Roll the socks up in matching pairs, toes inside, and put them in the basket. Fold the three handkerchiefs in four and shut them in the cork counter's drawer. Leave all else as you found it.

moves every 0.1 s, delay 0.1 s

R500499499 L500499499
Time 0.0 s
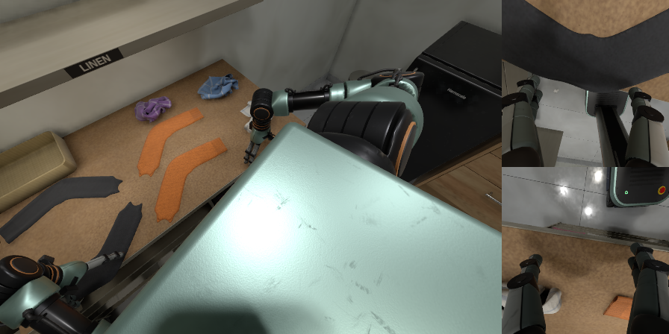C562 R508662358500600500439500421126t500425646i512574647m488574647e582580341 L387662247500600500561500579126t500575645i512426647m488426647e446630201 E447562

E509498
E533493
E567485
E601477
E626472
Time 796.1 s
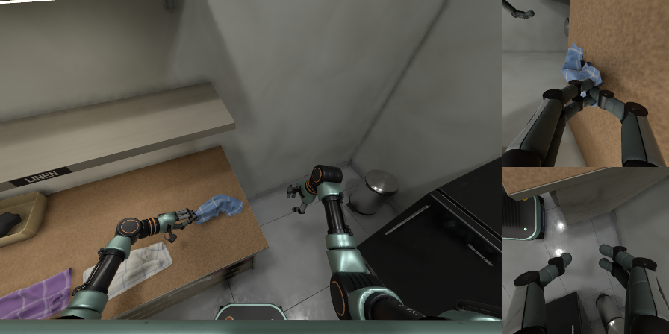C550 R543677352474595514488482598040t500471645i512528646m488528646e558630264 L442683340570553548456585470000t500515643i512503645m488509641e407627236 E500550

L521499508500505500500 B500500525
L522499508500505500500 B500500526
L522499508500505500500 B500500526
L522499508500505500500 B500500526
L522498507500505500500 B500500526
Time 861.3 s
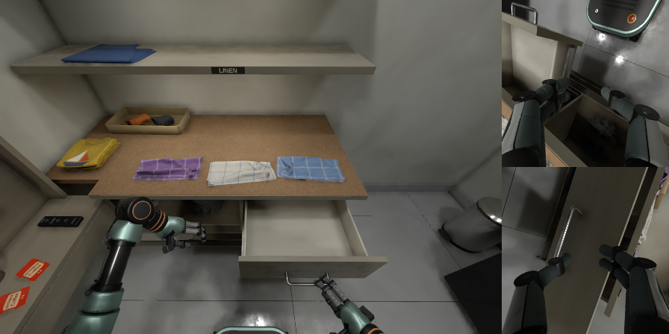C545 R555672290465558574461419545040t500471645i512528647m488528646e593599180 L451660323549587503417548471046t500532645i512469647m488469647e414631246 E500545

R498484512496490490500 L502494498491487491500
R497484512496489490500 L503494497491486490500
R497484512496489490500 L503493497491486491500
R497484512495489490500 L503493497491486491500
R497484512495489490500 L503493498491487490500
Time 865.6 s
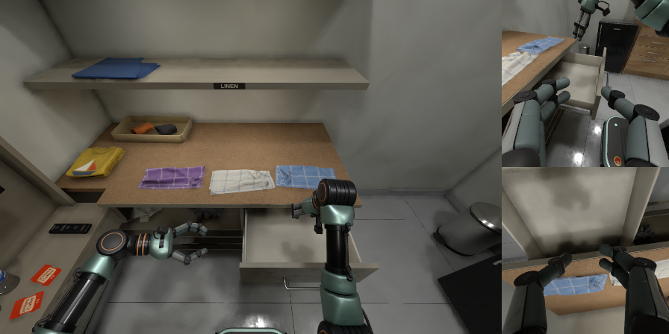C545 R548651343493595531401491505040t500471645i512528647m488528646e547633254 L460649318593531519520500402046t500532645i512469647m488469647e398623228 E500545

hold
B503498500
B512493500
L501499500 B524485499
B537477499
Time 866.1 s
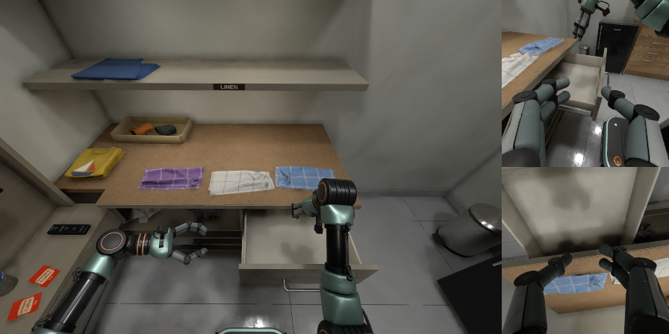C545 R548650344494594532400492505040t500471645i512528647m488528646e549633257 L461649319593530519520501402046t500532645i512469647m488469647e399624230 E500545

B546471499
B551468499
B553466499
B549469499
B542473499
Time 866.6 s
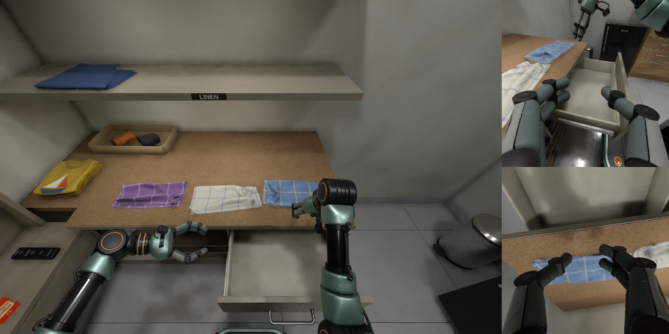C545 R547651343493595531401491505040t500471645i512528647m488528646e545633251 L460649318593531519520500402046t500532645i512469647m488469647e395623225 E500545

B533479499
B522486499
hold
hold
hold
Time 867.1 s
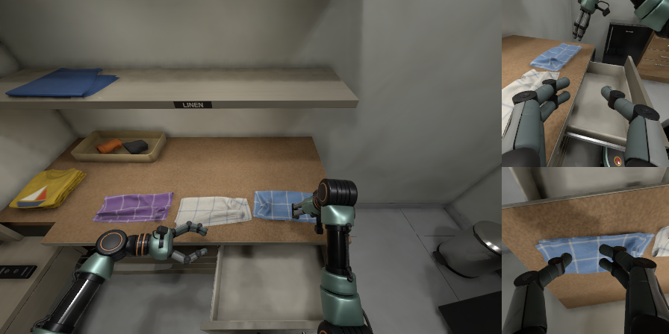C545 R547651342493595531401491505040t500471645i512528647m488528646e546633253 L460649317593531519519500402046t500532645i512469647m488469647e396623226 E500545

hold
hold
hold
hold
hold
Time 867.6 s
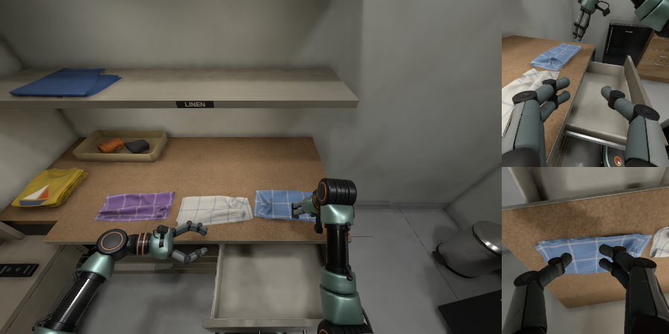C545 R547651343493595531401491505040t500471645i512528647m488528646e547633254 L460649318593531519520500402046t500532645i512469647m488469647e397623228 E500545

hold
hold
hold
R498502515497500499500
R494504531493500499500
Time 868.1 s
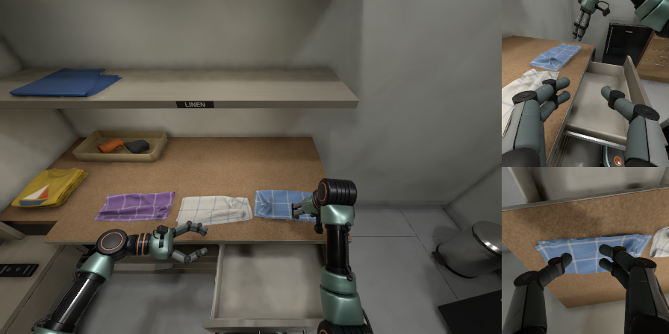C545 R548651343494595531400492505040t500471645i512528647m488528646e547633254 L460649318593531519520500402046t500532645i512469647m488469647e397623228 E500545

R492505539491500498500
R492506539491499498500
R492505537492499498500
R493505537493500499500
R493505537493500499500
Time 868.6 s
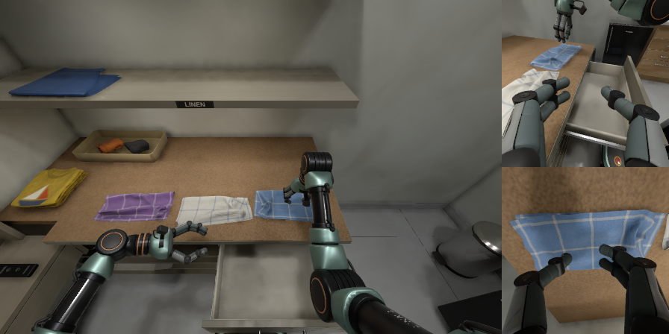C545 R543655365497599514400496506040t500471645i512528647m488528646e546622281 L460649318593531519520500402046t500532645i512469647m488469647e397623228 E500545

R493506536492499498500
R495507526494499499500
R497508516496500500500
R499509510497500500500
R499509510498500500500
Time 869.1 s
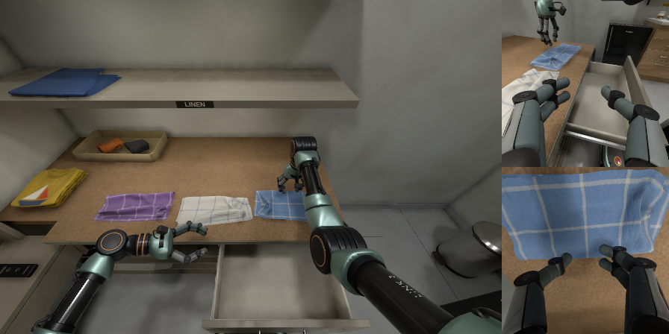C545 R540659377498600503400498505040t500471645i512528647m488528646e548608296 L460649317593531519520500402046t500532645i512469647m488469647e397623227 E500545

R498510511498500500500
R498509510497500500500
R499505506
hold
hold
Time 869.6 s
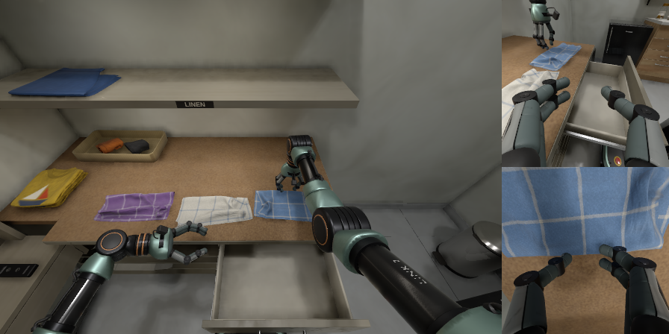C545 R540663382499600500400499505040t500471645i512528647m488528646e548600302 L460649317593531519520500402046t500532645i512469647m488469647e397623227 E500545

hold
hold
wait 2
R500498498
hold
hold
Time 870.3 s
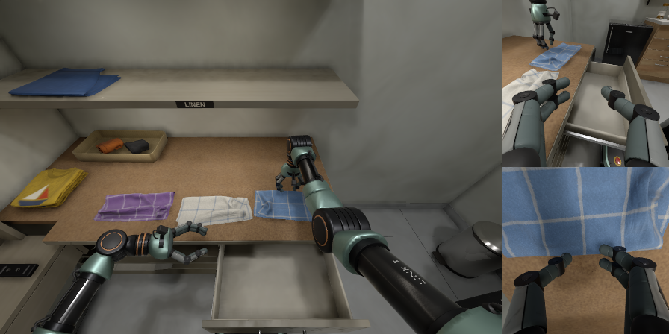C545 R539663382499600500400499505040t500471645i512528647m488528646e548601302 L460649317593531519520500402046t500532645i512469647m488469647e397623227 E500545

hold
R501502498
R501505498
R501507497
R501507497
R501508497
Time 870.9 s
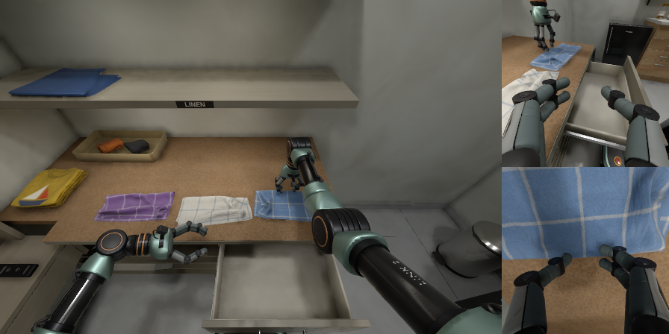C545 R540665381499600500400499505040t500471645i512528647m488528646e548602302 L460649317593531519520500402046t500532645i512469647m488469647e397623227 E500545

R501507497
R501505498
R501503498
R501502499
R501503499
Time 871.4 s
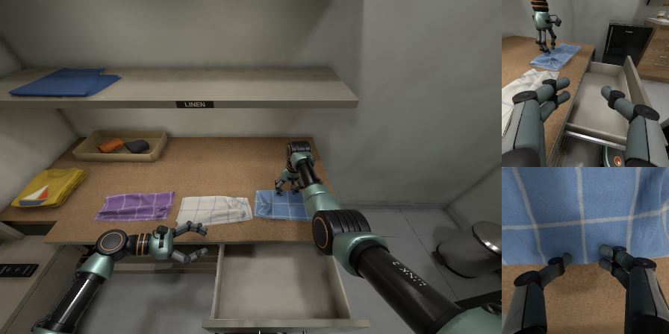C545 R540669381499600500400499505040t500471645i512528647m488528646e548602302 L460649317593531519520500402046t500532645i512469647m488469647e397623227 E500545

R501502499
R501502498
hold
hold
Rt500499501
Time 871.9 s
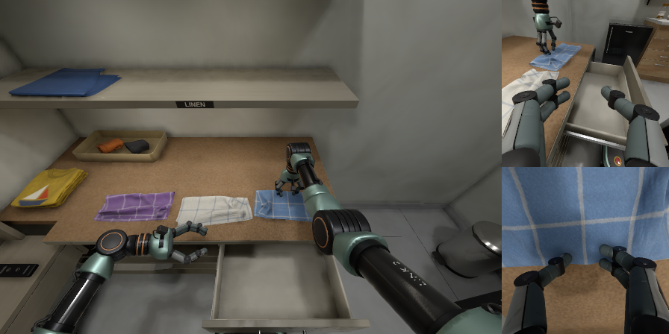C545 R540670381499600500400499505040t500472645i512528647m488528646e549602302 L460649317593531519520500402046t500532645i512469647m488469647e397623228 E500545

Rt500504500i500495500m500496500
hold
Rt500504500i500495500m500496500
R500500499t500504500i500495500m500496500
Rt500504500i500495500m500496500
Rt500504500i500495500m500496500
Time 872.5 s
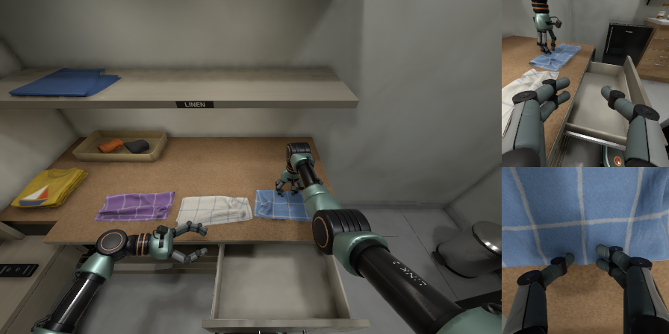C545 R540670381499600500400499505029t500476645i512522647m488523646e548602302 L460649317593531519520500402046t500532645i512469647m488469647e397623228 E500545

Rt500504500i500495500m500496500
Rt500504500i500495500m500496500
Rt500504500i500495500m500496500
Rt500505500i500495500m500496500
Ri500495500m500496500
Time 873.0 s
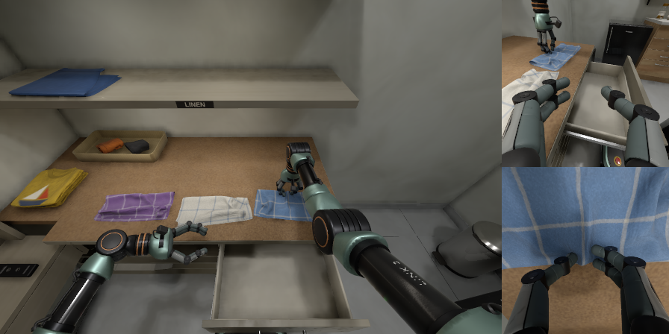C545 R540670381499600500400499505019t500481645i512515647m488517646e548602302 L460649317593531519520500402046t500532645i512469647m488469647e397623228 E500545

Rt500505500i500494500m500496500
Rt500505500i500494500m500496500
Rt500505500i500494500m500496500
Rt500505500i500494499m500495500
Rt500505500i500494499m500495500
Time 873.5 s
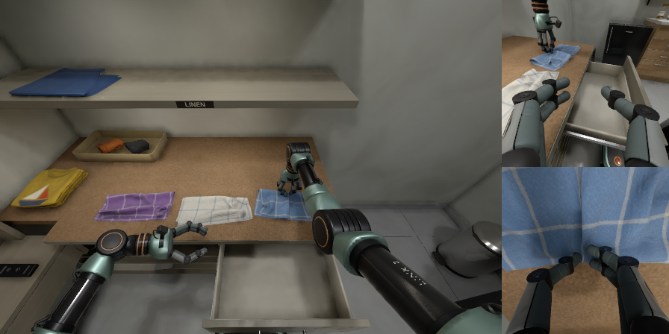C545 R540670381499600500400499505007t500487646i512508647m488512647e549602302 L460649318593531519520500402046t500532645i512469647m488469647e397623228 E500545

Rt500506500i500494500m500495500
Rt500501500i500495500m500494500
Ri500494499m500494499
Rt500501499i500494499m500492499
Rm500492499
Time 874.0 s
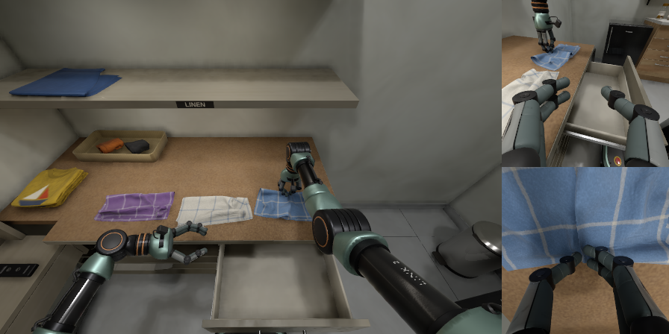C545 R540669381499600500400499505004t500486647i512505648m488509648e549601302 L460649318593531519520500402046t500532645i512469647m488469647e398623228 E500545

Rt500503499i500497499m500497499
Rt500513495i500491496m500491496
R502502498t500522490i500484492m500484492
Rt500528485i500479488m500479489
hold
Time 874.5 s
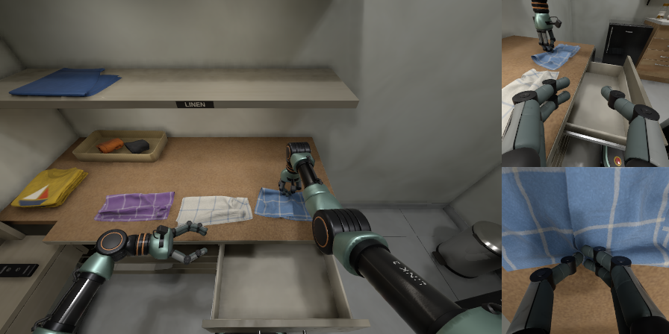C545 R540669381499600500400499505000t500490646i512502647m488504646e548602302 L460649318593531519520500402046t500532645i512469647m488469647e397623228 E500545

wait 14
R500500498
hold
hold
hold
R501499498
hold
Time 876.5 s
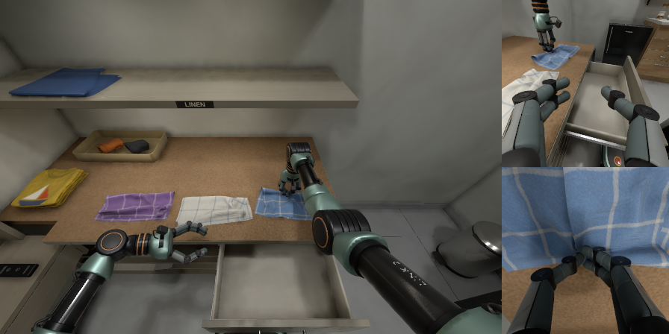C545 R540669381499600500400499505000t500490645i512502647m488503646e548602302 L460649317593531519520500402046t500532645i512469647m488469647e397623228 E500545

R501499499
R501498499
hold
hold
R501498499
hold
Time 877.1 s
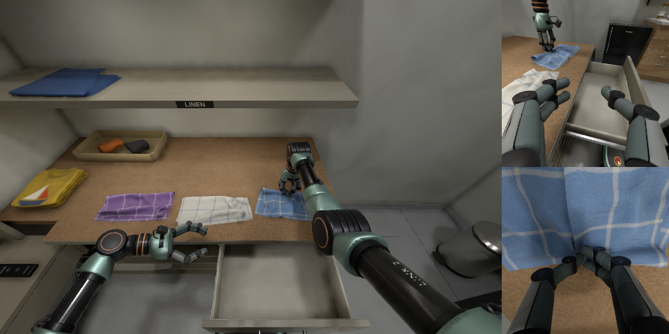C545 R540669381499600500400499505000t500490645i512502647m488503646e548602302 L460649317593531519520500402046t500532645i512469647m488469647e397623227 E500545

hold
hold
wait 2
R500496498
R500494498500501501500
R500493498
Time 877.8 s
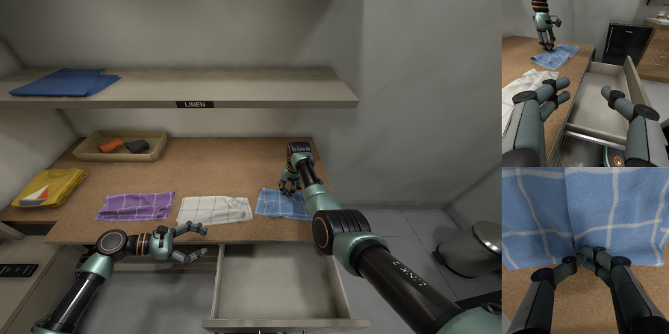C545 R540668380499600500400499505000t500490645i512502647m488503646e548602301 L460649317593531519520500402046t500532645i512469647m488469647e397623227 E500545

R501492498501501500500
R500492498501501500500
R500492498
R500492498500501500500
R500492498500502500500
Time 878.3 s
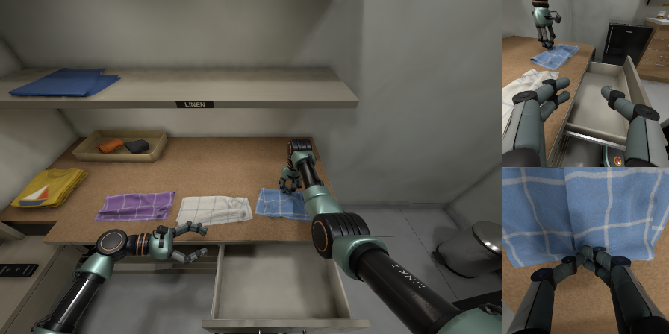C545 R540665380498600501400498507000t500490645i512502647m488503646e548604300 L460649317593531519520500402046t500532645i512469647m488469647e397623227 E500545

R500490499500503501500
R500487499500503501500
R500485499500503501500
R499485498501504501500
R499485498501504501500
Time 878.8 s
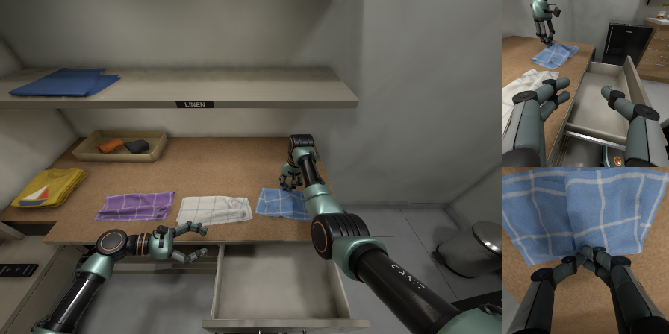C545 R539660380497600501401497512000t500490645i512502647m488503646e548604300 L460649317593531519520500402046t500532645i512469647m488469647e397623227 E500545

R500486498500504501500
R500485499500504501500
R500485499500504501500
R500485499501504501500
R500485499501504501500
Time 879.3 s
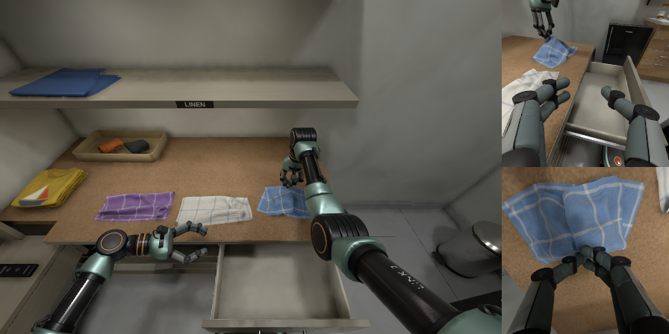C545 R539652380495600502402495519000t500490645i512502647m488503646e548604300 L460649317593531519520500402046t500532645i512469647m488469647e397623227 E500545

R499485498500504501500
R499486498500503500500
R500491499500502500500
hold
hold
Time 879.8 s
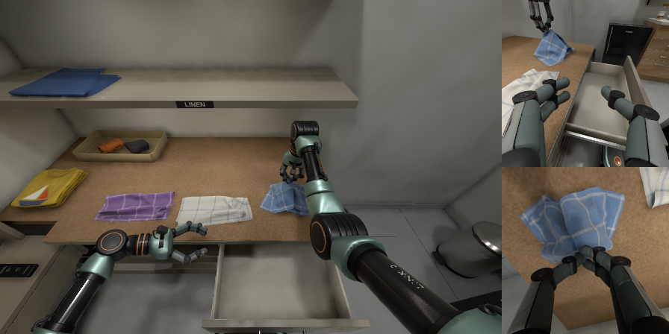C545 R538646380495600503403494525000t500490645i512502647m488503646e547604300 L460649317593531519520500402046t500532645i512469647m488469647e397623227 E500545

hold
hold
hold
R499494500501503501500 L503499506500499499500
R497490501501507502500 L506499512501498499500
R495488501501509502500 L507498516501497499500
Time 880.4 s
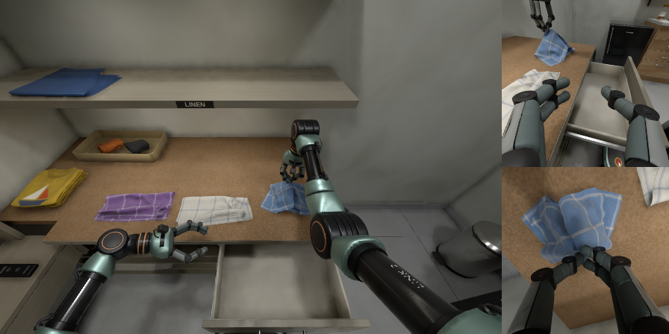C545 R538644380494600504404493528000t500491645i512502647m488503646e547604300 L461649319593530520521500402046t500532645i512469647m488469647e398624228 E500545

R496488501501509502500 L507499515500497499500
R495487502502509502500 L507498516500497498500
R495487502502508502500 L506498515501497498500
R495487501501508502500 L506498515501497499500
R496487501501509502500 L507498516501497499500
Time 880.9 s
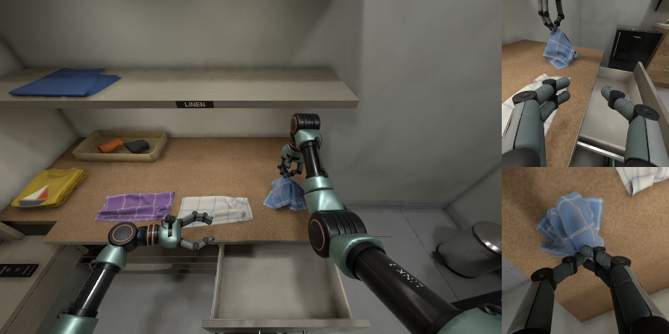C545 R535639382491599507410489542000t500491645i512502647m488503646e546603301 L464648328593527525526501403046t500532645i512469647m488469647e405628233 E500545

R496488501501509502500 L507499516501497499500
R496488501501509502500 L507498516501497498500
R495487502501509502500 L506499515500497498500
R495487502501509502500 L507498515500497499500
R496487501501508502500 L507499515501497499500
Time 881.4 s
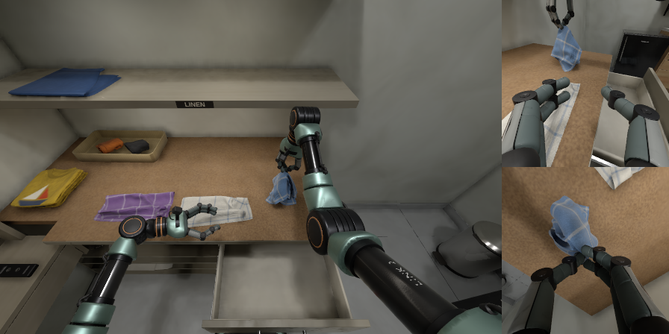C545 R532633383489599510419485556000t500491645i512502647m488503646e545601302 L467648337592524530530500405046t500532645i512469647m488469647e411631239 E500545

R496488501501508501500 L507498515501497498500
R496489501501508501500 L506499515501497498500
R495490501501508502500 L506499514501497499500
R495490501501508502500 L506499513501496499500
R495490501501508502500 L507498513501496498500
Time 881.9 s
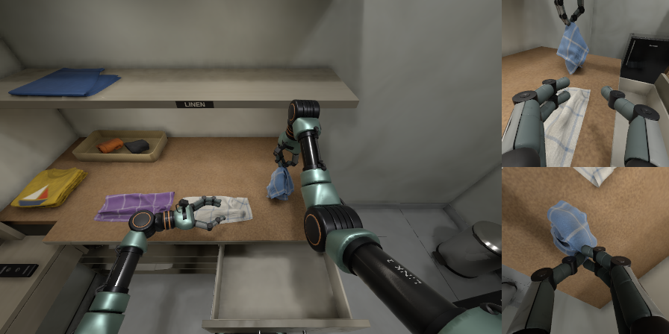C545 R529627384488598514428482567000t500491645i512502647m488503646e543599302 L471648345591521535535501406046t500532645i512469647m488469647e417632244 E500545

R495490501501508502500 L506499514501497498500
R495490502501508502500 L506500513500497498500
R495490502501508501500 L506499514500496498500
R495490501501508501500 L507499514501496498500
R495490501502508502500 L507499514501497499500
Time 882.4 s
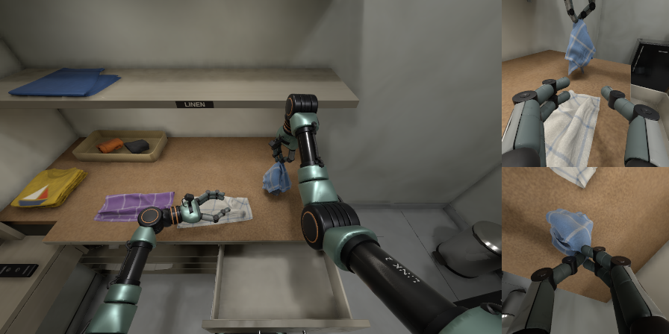C545 R526622386488598517441479578000t500491645i512502647m488503646e541597303 L474648354589517541542500409046t500532645i512469647m488469647e423633250 E500545

R495490501502508502500 L507499513501497499500
R495490501501508502500 L506499513501496498500
R495490501501507501500 L506499513
R497494500500504501500 L504499507500498499500
hold
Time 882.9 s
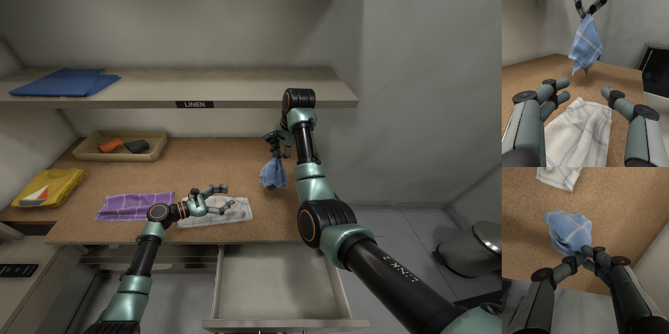C545 R524618387488597521451476584000t500491645i512502647m488503646e539596303 L477648360588514545546500411046t500532645i512469647m488469647e427633254 E500545

hold
L500499499
R501499499
hold
hold
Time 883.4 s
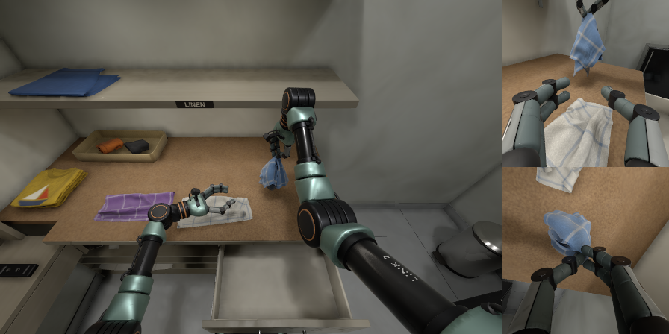C545 R524618387487597520451476584000t500491645i512502647m488503646e539596304 L477648360588514546547500412046t500532645i512469647m488469647e428633254 E500545

hold
hold
hold
hold
hold
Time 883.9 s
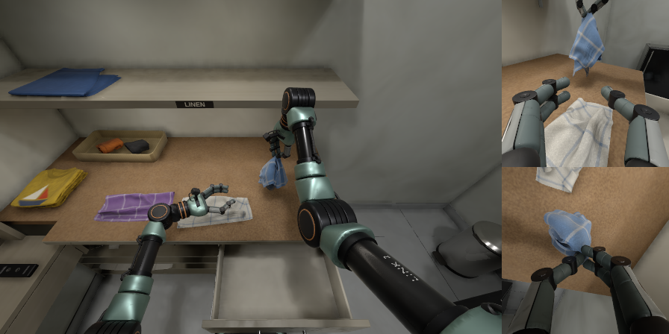C545 R524618387487597520451476584000t500491645i512502647m488503646e539596304 L477648360588514546547500412046t500532645i512469647m488469647e428633254 E500545

hold
hold
hold
hold
hold
hold
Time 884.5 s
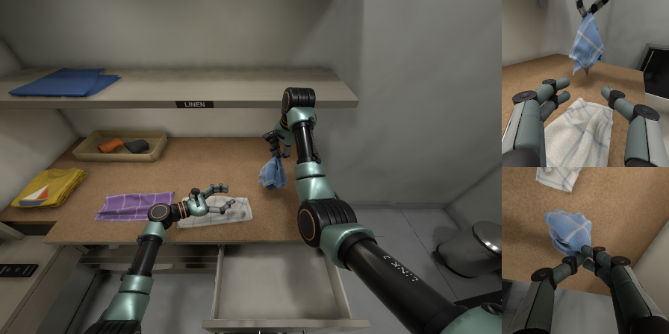C545 R524618387487597520451476584000t500491645i512502647m488503646e539596304 L477648360588514546547500412046t500532645i512469647m488469647e427633254 E500545

hold
hold
R501499498500506501500 L502499500
R501499498499511502500 L504499501501500499500
R500499498499514503500 L505499501
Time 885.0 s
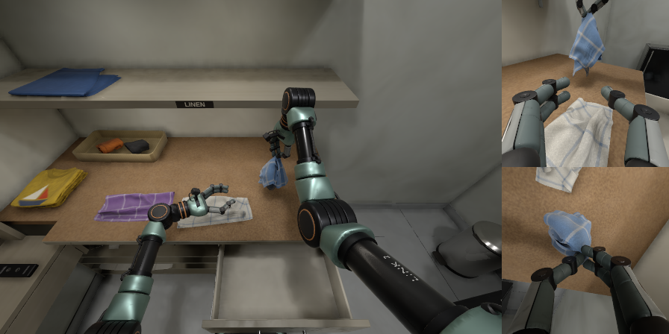C545 R524618387488597521454476585000t500491645i512502647m488503646e539596303 L477648360588514546547500412046t500532645i512469647m488469647e428633254 E500545

R500498498498514503500 L505500501
R500499498498514503500 L505500502
R501499498498513503500 L505499502501500499500
R501499498499513503500 L505499501
R501498497499513503500 L505500501500500499500
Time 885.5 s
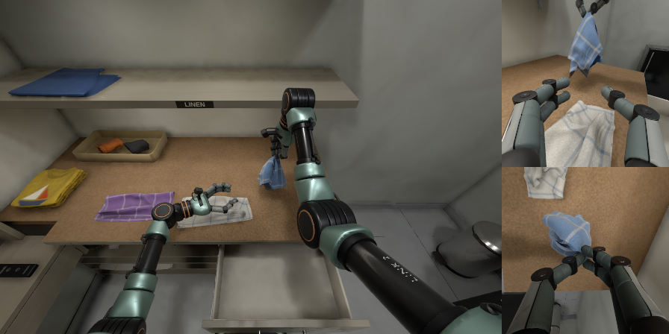C545 R524618387488597521480477595000t500491645i512502647m488503646e539596303 L480648362588512546547500412046t500532645i512469647m488469647e430633255 E500545

R500499497498513503500 L504500501500500499500
R500499498498514503500 L504500501501500499500
R500499498498514503500 L505500501501500499500
R500499498499513503500 L505500501
R500499497499513503500 L505499501500500499500
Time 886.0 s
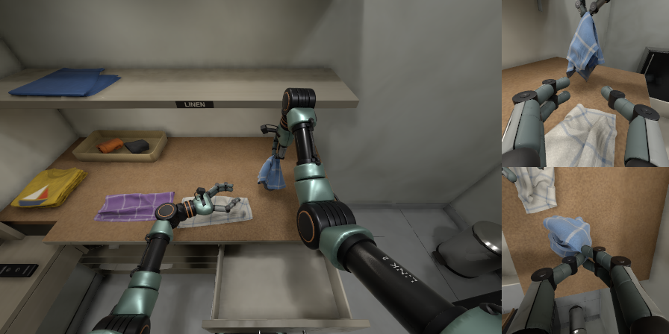C545 R524618386488597521503479598000t500491645i512502647m488503646e539596303 L482649363588510546547500412046t500532645i512469647m488469647e432633256 E500545

R501499497498513503500 L504499501501500499500
R501499498498513503500 L504500502
R501499499499513503500 L505500502501500499500
R500499498499513503500 L505500501
R500498498498513502500 L504499500
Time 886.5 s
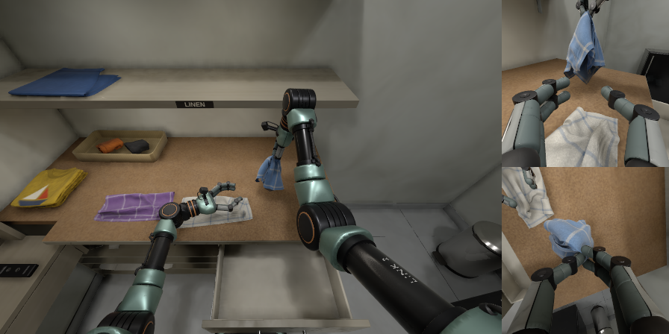C545 R524618386487597521529483594000t500491645i512501647m488503646e539597302 L484649364588508546547500412046t500532645i512469647m488469647e434633258 E500545

R500498498499508501500 L503499500
R500498498500503501500
hold
R501499499
hold
